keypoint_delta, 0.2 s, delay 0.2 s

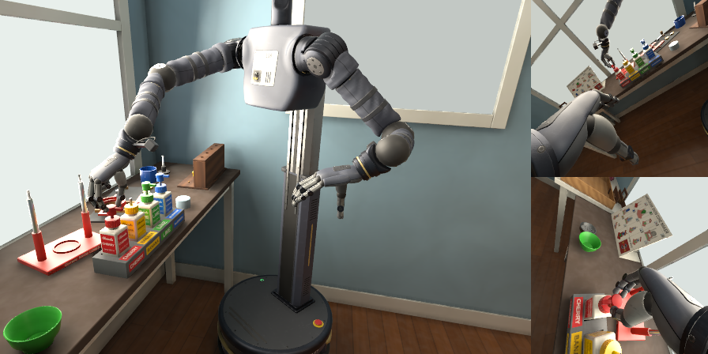R -402 389 835, 0 100 1, -70 1 -72, 22, tips 14 28 124, 24 65 125, 6 65 124, -10 43 56, -22 42 51. L 146 347 774, -26 97 3, 96 26 -12, 96, tips 15 12 123, 21 -106 124, 4 -106 125, -13 -107 122, -28 -104 102. Base. Camera 1362, 1 33 94, 100 -4 0

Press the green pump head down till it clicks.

R512470554504500513494500487t500493500i500507500m500506501r500498506l500499503 L501500501 B500500500
